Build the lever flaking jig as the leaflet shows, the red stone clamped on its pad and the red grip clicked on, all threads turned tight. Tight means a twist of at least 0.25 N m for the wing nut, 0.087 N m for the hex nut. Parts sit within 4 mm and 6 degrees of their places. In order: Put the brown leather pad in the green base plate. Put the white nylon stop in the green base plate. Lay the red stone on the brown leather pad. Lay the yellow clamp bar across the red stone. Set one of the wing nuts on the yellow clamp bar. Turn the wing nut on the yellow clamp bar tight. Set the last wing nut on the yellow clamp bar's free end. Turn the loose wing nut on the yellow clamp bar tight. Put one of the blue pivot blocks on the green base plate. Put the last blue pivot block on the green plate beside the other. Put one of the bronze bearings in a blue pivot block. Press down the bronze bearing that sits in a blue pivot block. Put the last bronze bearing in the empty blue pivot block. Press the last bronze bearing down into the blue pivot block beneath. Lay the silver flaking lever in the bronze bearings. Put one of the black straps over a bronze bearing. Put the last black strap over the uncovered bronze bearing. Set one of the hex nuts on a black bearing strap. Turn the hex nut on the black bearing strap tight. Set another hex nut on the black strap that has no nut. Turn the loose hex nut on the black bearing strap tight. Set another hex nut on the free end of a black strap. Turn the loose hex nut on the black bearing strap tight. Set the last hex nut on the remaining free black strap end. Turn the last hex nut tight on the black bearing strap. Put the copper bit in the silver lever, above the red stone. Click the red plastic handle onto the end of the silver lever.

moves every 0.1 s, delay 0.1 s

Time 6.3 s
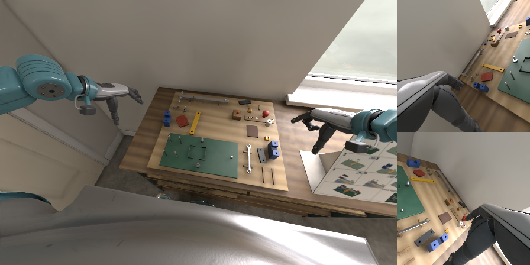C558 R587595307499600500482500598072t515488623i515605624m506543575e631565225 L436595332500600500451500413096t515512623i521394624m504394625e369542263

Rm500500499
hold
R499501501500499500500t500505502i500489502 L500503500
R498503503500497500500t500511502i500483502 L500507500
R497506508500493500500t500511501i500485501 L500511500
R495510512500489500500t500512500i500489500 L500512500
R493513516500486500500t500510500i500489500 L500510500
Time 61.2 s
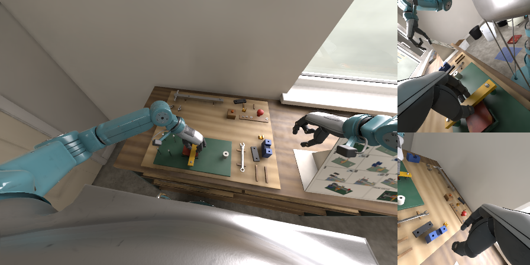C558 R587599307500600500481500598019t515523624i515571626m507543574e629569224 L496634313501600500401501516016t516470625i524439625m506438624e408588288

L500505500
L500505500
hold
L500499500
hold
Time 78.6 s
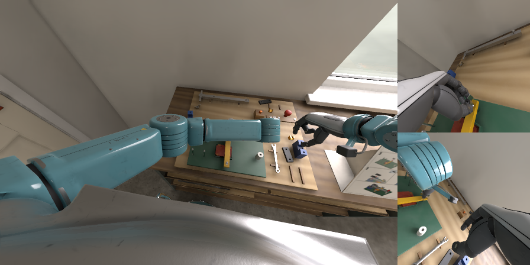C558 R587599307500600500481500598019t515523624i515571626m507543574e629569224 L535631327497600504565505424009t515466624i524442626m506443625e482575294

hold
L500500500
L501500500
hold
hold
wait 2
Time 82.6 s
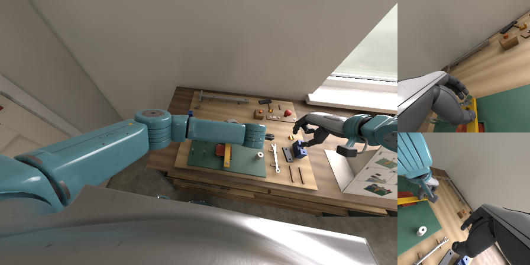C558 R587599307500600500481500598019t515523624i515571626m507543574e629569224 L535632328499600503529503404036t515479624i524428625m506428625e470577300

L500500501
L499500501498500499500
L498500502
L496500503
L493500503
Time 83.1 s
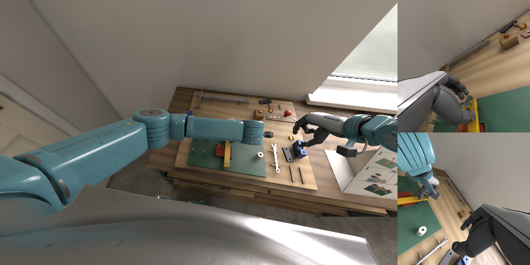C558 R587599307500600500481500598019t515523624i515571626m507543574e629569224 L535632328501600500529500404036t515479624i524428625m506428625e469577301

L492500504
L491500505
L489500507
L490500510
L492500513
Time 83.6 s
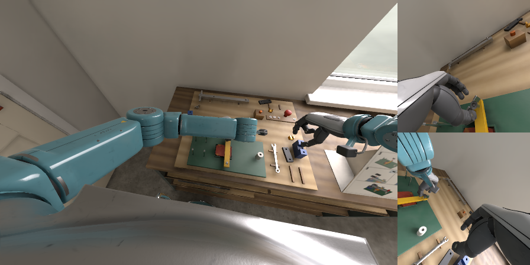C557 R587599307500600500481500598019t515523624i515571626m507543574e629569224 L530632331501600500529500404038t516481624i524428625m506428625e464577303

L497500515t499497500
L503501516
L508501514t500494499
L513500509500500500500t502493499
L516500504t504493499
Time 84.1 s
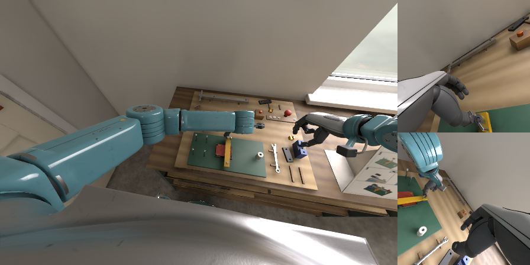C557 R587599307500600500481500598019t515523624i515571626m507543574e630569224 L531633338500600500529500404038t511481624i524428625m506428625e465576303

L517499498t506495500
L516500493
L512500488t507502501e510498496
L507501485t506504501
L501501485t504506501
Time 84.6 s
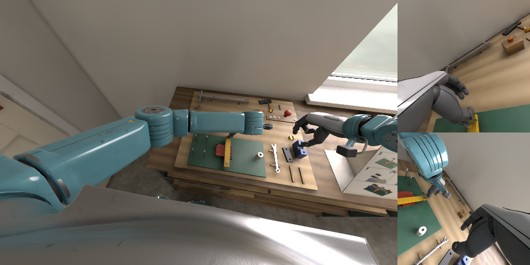C558 R587599307500600500481500598019t515523624i515571626m507543574e629569224 L537632335500600500529500404029t516472623i524428625m506428625e472575301

L497501486t501507501
L493501488t499508501
L490501491t497507501
L487501495t496506501
L486500500t495504500
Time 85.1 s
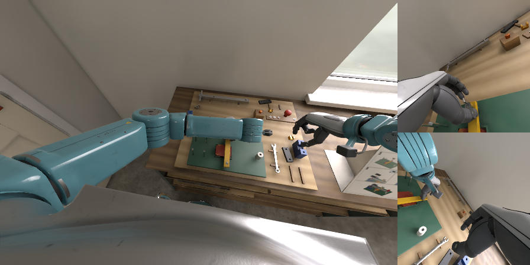C558 R587599307500600500481500598019t515523624i515571626m507543574e629569224 L534633330500600500529500404036t520479625i524428625m506428625e469577301

L487500505t494503500
L489500510t494500500
L493500514t495498500
L498500515t496496499
L503500515t497494499
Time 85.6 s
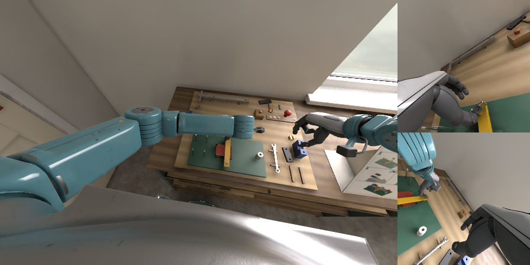C557 R587599307500600500481500598019t515523624i515571626m507543574e629569224 L529633334500600500529500404043t514485625i524428625m506428625e464577303

L508500514t498492499
L513500511t501491499
L516499505t504491499
L518499498t507493500e516494496
L515499495t508496500
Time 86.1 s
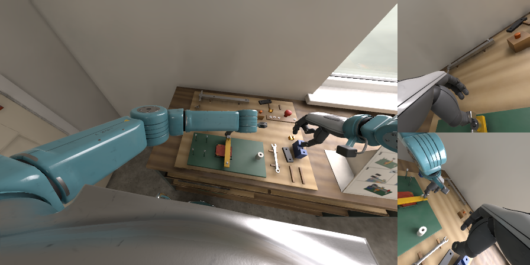C558 R587599307500600500481500598019t515523624i515571626m507543574e630569224 L534633338500600500529500404034t508476623i524428625m506428625e469575302

L510500496t509500501
Lt508504501
Lt506506501
L502500499t504507501
Lt503507501
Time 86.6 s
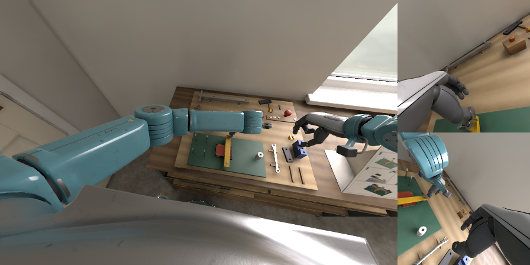C558 R587599307500600500481500598019t515523624i515571626m507543574e629569224 L536633337500600500529500404031t518474624i524428625m506428625e472574301

L503500497t501507501
L504500492t500506501
L505500487t499506501
L502500485t498506501
L498500486
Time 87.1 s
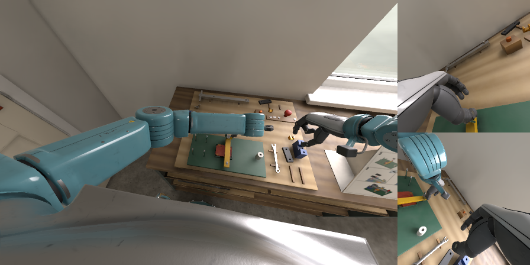C558 R587599307500600500481500598019t515523624i515571626m507543574e629569224 L537633334500600500529500404035t519478625i524428625m506428625e472575301

L493500489t497504500
L490500492t496502500
L488501495
L488501499t495501500
L487500504t495500500
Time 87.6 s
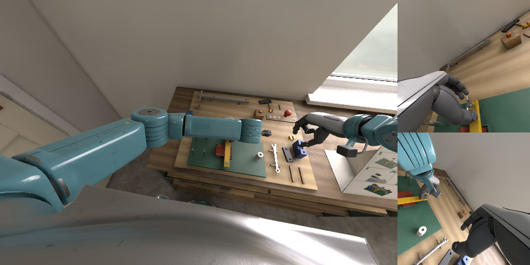C558 R587599307500600500481500598019t515523624i515571626m507543574e629569224 L533633329500600500529500404039t518482625i524428625m506428625e468577301

L488500509t495498499
L492500513
L496500515t497496499
L502500515t498494499
L507499514
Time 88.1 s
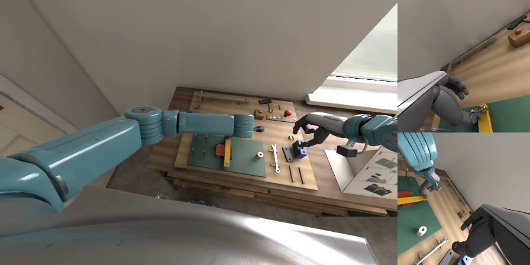C557 R587599307500600500481500598019t515523624i515571626m507543574e629569224 L530633335500600500529500404041t512484624i524428625m506428625e464577303

L513499511t501492499
L516499506t504492500
L517500499t506493500e516494496
L517499494t509496500
L513500490t510500501
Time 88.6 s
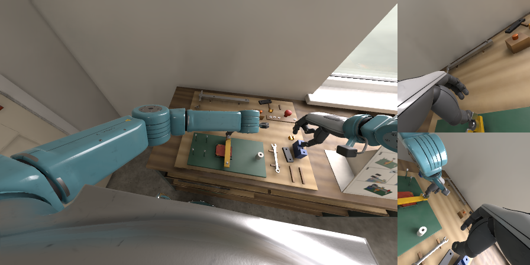C558 R587599307500600500481500598019t515523624i515571626m507543574e630569224 L536633337500600500529500404029t510472623i524428625m506428625e471574302

L509501486t509504501
L503501484t506507501
L498500485t503508501
L494501488t500508501
L491501491t498507501
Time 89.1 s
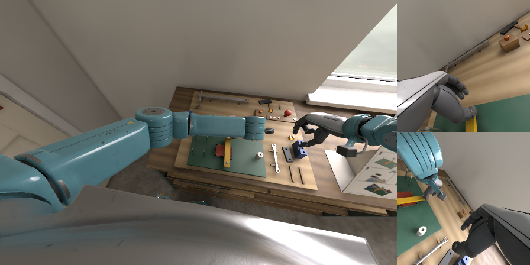C558 R587599307500600500481500598019t515523624i515571626m507543574e629569224 L537633331500600500529500404032t521475624i524428625m506428625e472575301

L488501495t496506501
L487500499t495504501
L487500504t494503500
L488500508t494501500
L492500513t494499500
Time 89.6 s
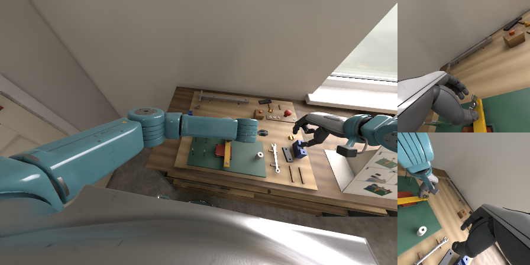C558 R587599307500600500481500598019t515523624i515571626m507543574e629569224 L530633331500600500529500404041t518484625i524428625m506428625e464577303

L496500516t495497499
L502500516t496495499
L507500514t497493499
L512499511t500491499
L515499507t504490499
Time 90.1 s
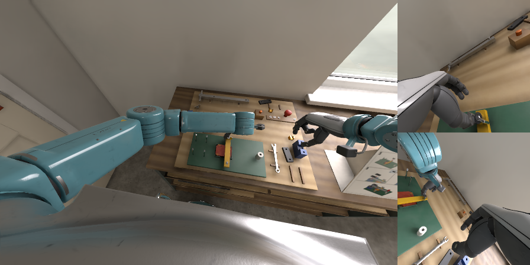C557 R587599307500600500481500598019t515523624i515571626m507543574e630569224 L531633337500600500529500404040t507483624i524428625m506428625e467576303

L517499501t507492500
L517499495t510495501e515495496
L514499489t511498501
L510500486t511503501
L504501485t508506501
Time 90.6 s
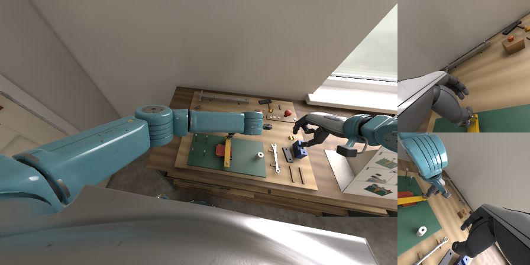C558 R587599307500600500481500598019t515523624i515571626m507543574e629569224 L537633335500600500529500404027t515470623i524428625m506428625e472574301

L498501486t504508501
L494501488t501509501
L491501491t498508501
L488500495t496507501
L488500498t495505501
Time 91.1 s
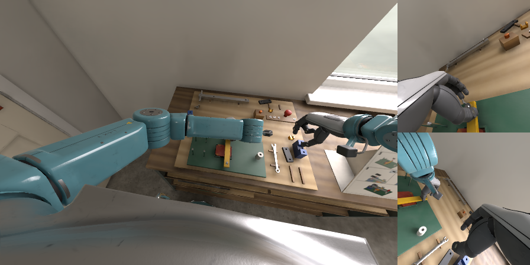C558 R587599307500600500481500598019t515523624i515571626m507543574e629569224 L534633329500600500529500404036t521479624i524428625m506428625e468577301

Lt494503500
L497500500t493501500
hold
Lt494498499
Lt495497499
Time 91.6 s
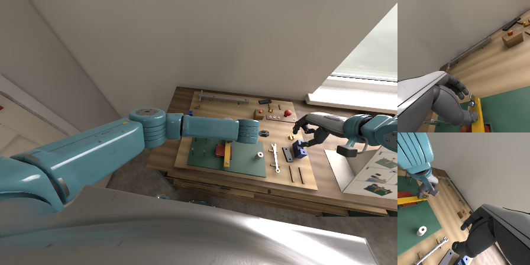C558 R587599307500600500481500598019t515523624i515571626m507543574e629569224 L532633329500600500529500404040t515483625i524428625m506428625e466577302

Lt496496499
Lt499498500i500501500m500502500
L500499500500498500500t501499500i500507500m500507500
L501499500500495500500t502498500i500508501m500508501
L502499498500491500500t502486498i499503499m500503499
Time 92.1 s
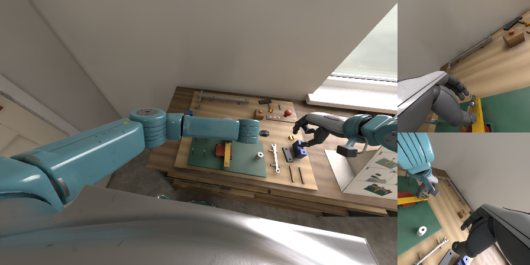C558 R587599307500600500481500598019t515523624i515571626m507543574e629569224 L532633329500600500532500405035t514483625i524433625m506434625e467577301

L503499496500487500500t504469492i498508497m499508496
L504499495500484500500t505455481i497516493m499515491
L503499496500484501500t505458478i498518493m499516491e519494493
L501498500501487501500t505463479i498518493m499515493e514491498
L499499501500492500500m500511496
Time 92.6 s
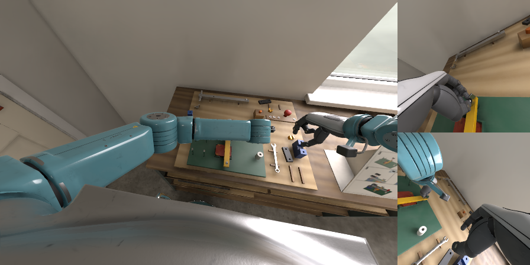C557 R587599307500600500481500598019t515523624i515571626m507543574e629569224 L534632327500600500553500415000t517458619i522442622m505446618e474577298

L499500501500496500500
Lt504469482i498518493m500512496
Lt502473486i499515495m497510497
Lt501479490i499512496m497506498
Lt500486494i500508497m498503499
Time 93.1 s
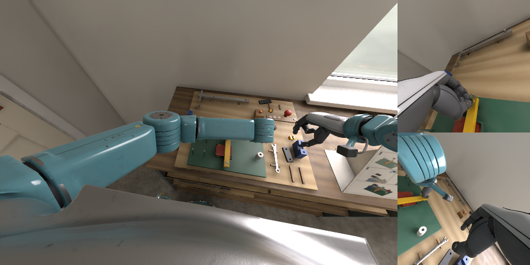C557 R587599307500600500481500598019t515523624i515571626m507543574e629569224 L534632327500600500557500418000t518458621i522443624m506448621e477576298

L499502501500503500500t499493498i500504499m500500501
L498502501499510499500t498501501i500501500m501496502e489498507
L498503501499515499500t497504501i500498500m501495502
L498503501499518500500t497505501i500497500
L498503501500518500500t498505501i501496501m500496501
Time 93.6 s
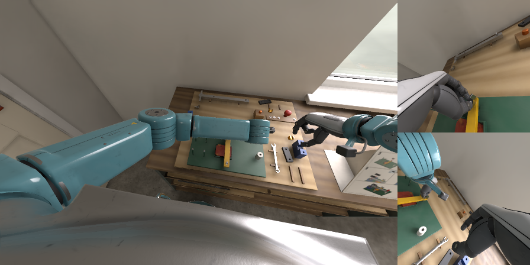C557 R587600307500600500481500598019t515523624i515571626m507543574e629569224 L534632327500600500542500409004t517462622i522443623m506443624e472575301

L499503501500518500500t498503501i501497502m500499501
L499502501500519500500t499498500i501499501m500501500
L499503501499519500500t500494499i500501501m500503500
L499503501499519500500t499495499i500500501e483495510
L499503500499519500500t499497499m500501500
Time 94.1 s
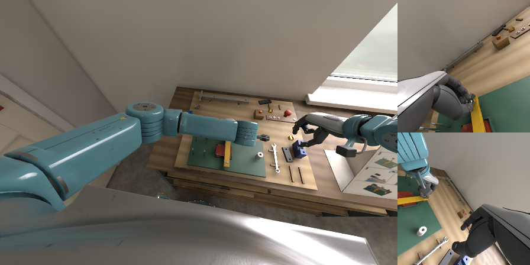C557 R587599307500600500481500598019t515523624i515571626m507543574e629569224 L534632328500600500510500401006t517465624i523444624m506444624e463574305

L499503500499519500500t499498499i501498500m500499500
L499504501499518500500t499499500
L499503501500518500500t498499500i501498501
L500503500500519500500t498500500
L500503501500519500500i501497501m500499501
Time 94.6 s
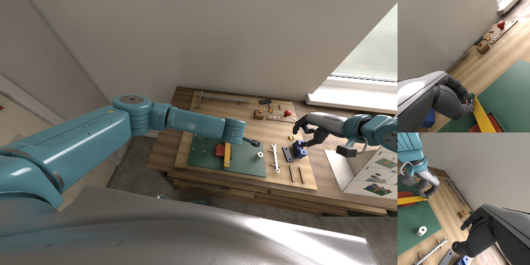C557 R587599307500600500481500598019t515523624i515571626m507543574e629569224 L533632328501600500478501402008t518467624i523444624m506443624e455571309

L499504501499519500500e486492507
L499503500499519501500t497499500
L500503500499519501500
L500503501500519500500t496499500
L500503500500519500500
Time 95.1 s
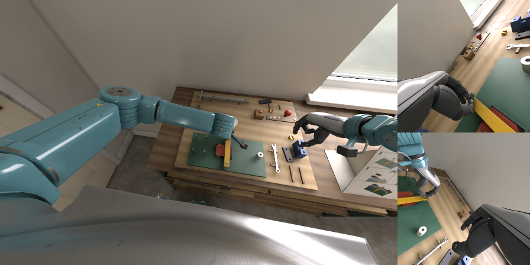C557 R587599307500600500481500598019t515523624i515571626m507543574e629569224 L534632329500600500451500413011t519468625i523443624m506442625e450568311

L500504500500519500500m500499500
L500504500499519500500
L500503501500519500500e493489504
L500503500500519500500
L500503500500519501500
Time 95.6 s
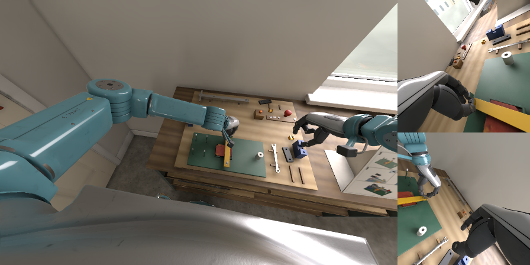C557 R587599307500600500481500598019t515523624i515571626m507543574e629569224 L534632329501600500423501436013t521469625i523441624m506441625e444563314

L500504500499519501500
L500503500499519500500
L500503500500519500500
L501503500500517500500i501499501m500498500
L501503499500513500500
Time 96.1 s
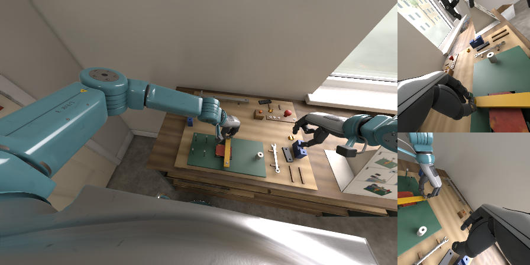C557 R587599307500600500481500598019t515523624i515571626m507543574e629569224 L534632330500600500407500462014t524469625i523440625m506441625e444557315

L500503499500510500500
L500504499500508500500e504494502
L500504499500507500500
L500503499500507500500
L500503499500508500500t490497499i501500500m500502500
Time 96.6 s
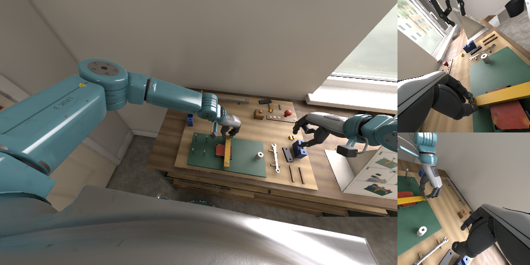C557 R587599307500600500481500598019t515523624i515571626m507543574e629569224 L534632330501600500404501474015t525470625i523441625m506439625e445554316

L500504499500508501500i501499500m500500499
L500504499500508501500
L500503498500508500500
L500503498500508500500t490494499i501500500m500501500
L500503499500507500500t490490498i500502500m500503500e503500499
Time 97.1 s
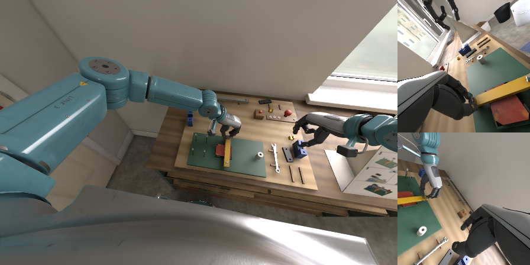C558 R587599307500600500481500598019t515523624i515571626m507543574e629569224 L535632330500600499401500485014t526469624i523440625m506440624e446553316

L500503498500507500500t490489497i500503499
L500503498500508500500m500503499
L500503499500508500500t489491497m500501499
L501503499500508500500t489492498i501502500
L501503499500508500500t489493499m500499501
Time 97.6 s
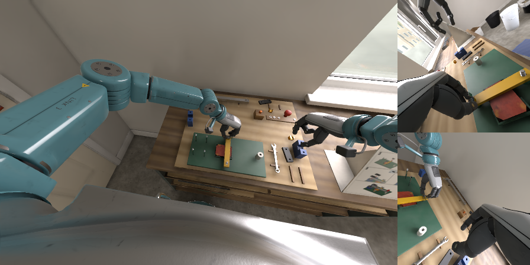C558 R587599307500600500481500598019t515523624i515571626m507543574e629569224 L535632330501600499400500494011t527468624i522440625m506443623e447554316

L501503498500508500500t489492498i501504499m500501500
L501503498500510500500t488493498i501503499m500501500
L501503498500515501500m500501500
L501503498500515500500t488495499i502500500m500497501
L500503498500510500500
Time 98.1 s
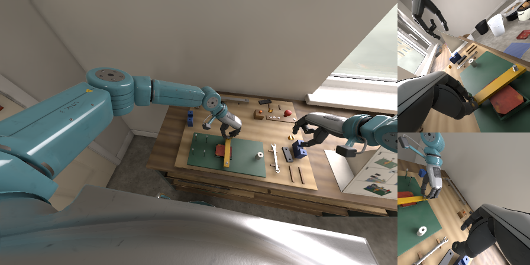C558 R587599307500600500481500598019t515523624i515571626m507543574e629569224 L535632330500600499401501512012t529469624i522441625m506443624e448559315

hold
L500500500500500500500t487493499i501502500m500501500
hold
hold
hold
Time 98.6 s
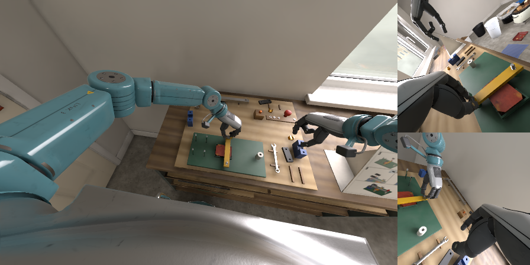C557 R587599307500600500481500598019t515523624i515571626m507543574e629569224 L535632331501600499401501513012t529468624i522440625m506442624e448560315

hold
L500501500500500500500t490494499
L500502498500494501500t490495499i501501499m500498500
L500503497501487501500t489500500i502497500m500494501
L500503497500482501500t490506500i502493500m500491501
L499502497500481500500t491506500i502491501m500491501
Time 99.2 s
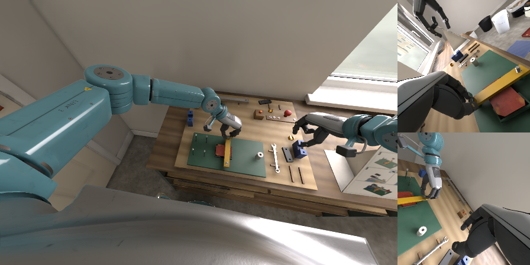C557 R587599307500600500481500598019t515523624i515571626m507543574e629569224 L535632330500600500400500495017t526470624i523439624m506437625e447555316

L499502498500481500500t489506500i502491501m500495500
L498500499500481500500t488504500i501494501
L498498499500481500500t490503500
L499495499500481500500t493501499i499500500
L500491499500480500500t501499500i500502500
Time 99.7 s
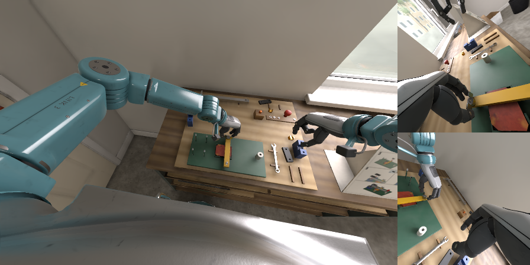C558 R587599307500600500481500598019t515523624i515571626m507543574e629569224 L534632329499600500408500462031t511476624i524430626m506432625e445555316

L499486500500480500500t504499500
L499481499500480500500i500501500
L499479499500481500500t502499500e501494501
L500483499500486500500
L501489500500493500500
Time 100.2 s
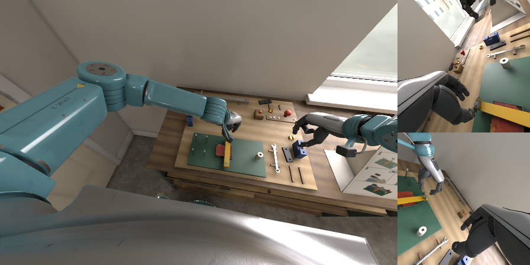C558 R587600307500600500481500598019t515523624i515571626m507543574e629569224 L534623329500600500425500434029t515475624i524431626m506432625e445554316

L500495500500497500500
hold
hold
hold
L497501505500499500500t501498500i500502500m500501500
L492501512500498500500t501489498i499507499m500505499
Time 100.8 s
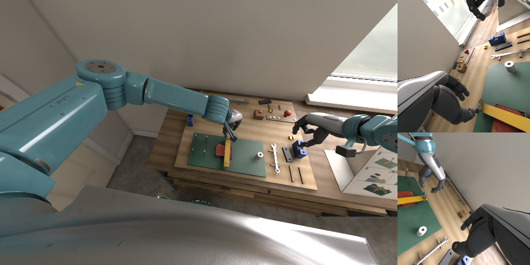C558 R587600307500600500481500598019t515523624i515571626m507543574e629569224 L533622330500600500427500431028t515475624i524432626m506432625e445554316

L484501523500495500500t501498500i500503500m500501500
L477501533500492500500t501489497i499506498m500506498
L471502541500491500500t500504501i500498500m500499500
L469502544500490500500e482495500
L468502545500489500500i501496501m500497501e485495500
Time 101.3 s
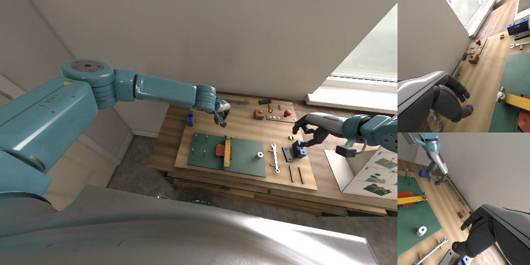C558 R587600307500600500481500598019t515523624i515571626m507543574e629569224 L521622347500600500437500422020t516470624i523435625m506435624e436553316

L468502546500489500500e487497500
L468502546500490500500e490499500
L468502546500490500500e493499499
L468502546501489500500e497500499
L469503544501490500500e501502500
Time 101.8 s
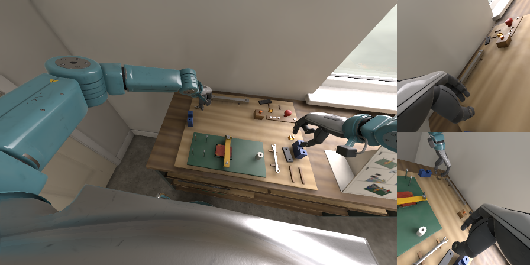C558 R587599307500600500481500598019t515523624i515571626m507543574e629569224 L506623369500600499452500412024t515473624i524434625m506434625e432552316

L474509538501491500500e505506500
L480515530500493500500
L488517517500496500500
L495515507
L499509501
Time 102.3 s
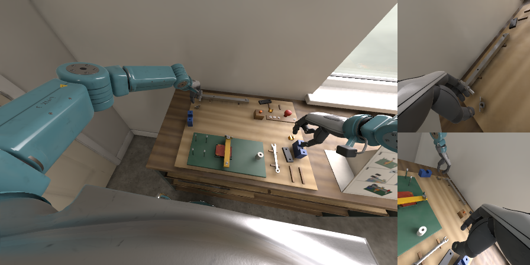C558 R587599307500600500481500598019t515523624i515571626m507543574e629569224 L495630384500600500463500407024t515473624i524434625m506434625e435556315

hold
hold
hold
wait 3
L501501500500498500500
L501502500500496500500
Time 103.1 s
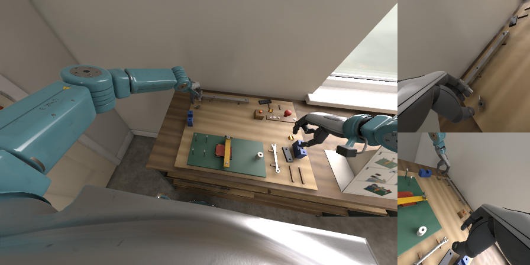C558 R587599307500600500481500598019t515523624i515571626m507543574e629569224 L495631384500600500463500407024t515473624i524434625m506434625e435557315

L503504499500492500500
L504505499500489500500
L506506498501486500500
L506507498501484501500
L505509498500486501500
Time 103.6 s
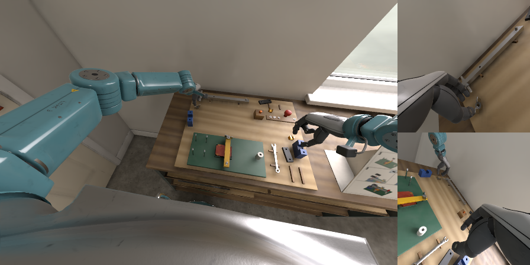C558 R587599307500600500481500598019t515523624i515571626m507543574e629569224 L497634383500600501484501401024t515473624i524434625m506434625e441559315

L504511499500488500500
L503514499500492500500
L502516499
L500515500
L500512500
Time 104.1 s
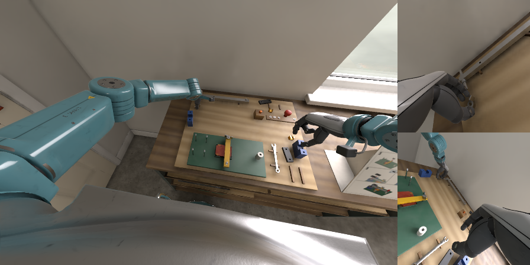C558 R587599307500600500481500598019t515523624i515571626m507543574e629569224 L498641383500600500496500400024t515473624i524434625m506434625e447564313

L500507500
hold
hold
Lt500497500i500503500m500502500
Lt500495500i500505500m500504500
Li500505500m500504500
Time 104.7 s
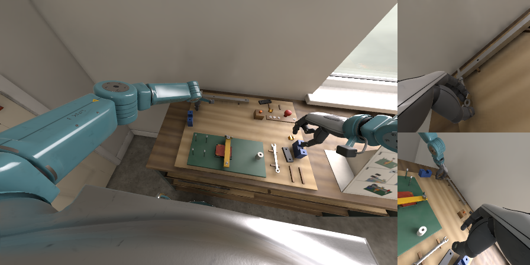C558 R587599307500600500481500598019t515523624i515571626m507543574e629569224 L498642383500600500496500400020t516471624i524436625m506436625e448565313

Lt500495500i500505500m500504500
Lt500496500i500505500m500504500
Lt500496500i500506500m500504500
Lt500501500i499500500m500504501
Lm500505500
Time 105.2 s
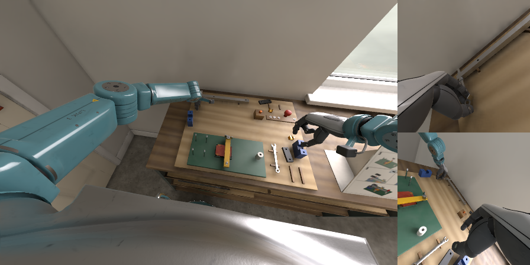C558 R587599307500600500481500598019t515523624i515571626m507543574e629569224 L498642383500600500496500400012t515468625i524441626m506441625e448565313

Lm500503500
Lt500492498i500506499m500501499
Lt500487496i500508498m500502498
Lt500490498i500506499m500501499
Lt501491498m500502499
